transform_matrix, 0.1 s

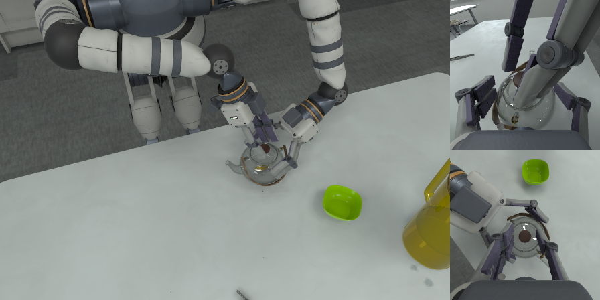R 468 158 106, 34 37 -86, 74 -67 0, 44. L 470 154 56, 22 -84 -49, -97 -21 -9, 105. Camera 919 -94 744, -58 20 -79, 32 95 0
right matrix: 0.578 0.744 0.336 0.468 0.644 -0.668 0.373 0.158 0.502 0.000 -0.865 0.106; gripper: 0.044
left matrix: 0.022 -0.974 0.224 0.470 -0.496 -0.206 -0.844 0.154 0.868 -0.092 -0.487 0.056; gripper: 0.105

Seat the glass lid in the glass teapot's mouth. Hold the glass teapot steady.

right matrix: 0.578 0.744 0.335 0.457 0.644 -0.668 0.372 0.143 0.501 0.001 -0.866 0.128
left matrix: 0.023 -0.974 0.225 0.470 -0.496 -0.207 -0.843 0.154 0.868 -0.092 -0.488 0.056; gripper: 0.120
